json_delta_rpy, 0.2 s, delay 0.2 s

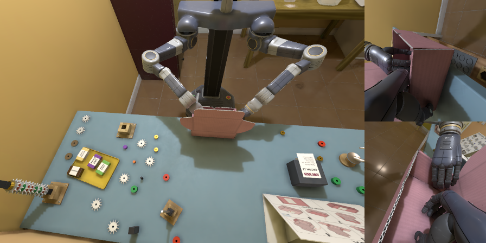R 537 -52 777, 0 0 -100, 22 97 0, 40, tips 15 20 124, 21 74 125, 4 75 125, -13 75 122, -28 78 110. L 575 98 792, 66 -2 -75, 17 98 12, 25, tips 16 -33 122, 21 -74 125, 4 -71 125, -12 -69 122, -28 -71 109. Base. Camera 1014 -101 1641, -48 -10 -87, -11 99 -6

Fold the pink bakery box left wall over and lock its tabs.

{"right": {"grip": 0.42}, "left": {"position": {"x": -0.1, "y": 2.1, "z": 0.0}, "rotation": {"roll": 0.3, "pitch": 0.0, "yaw": 0.0}, "grip": 0.07, "thumb": {"thumb_x": 0.1, "thumb_y": -3.1, "thumb_z": -0.5}, "index": {"index_x": -0.8, "index_y": 3.8, "index_z": -1.1}, "middle": {"middle_x": 0.0, "middle_y": 1.6, "middle_z": -0.3}, "ring": {"ring_x": 0.0, "ring_y": 1.1, "ring_z": 0.0}, "little": {"little_x": -0.1, "little_y": 1.0, "little_z": 0.0}}}
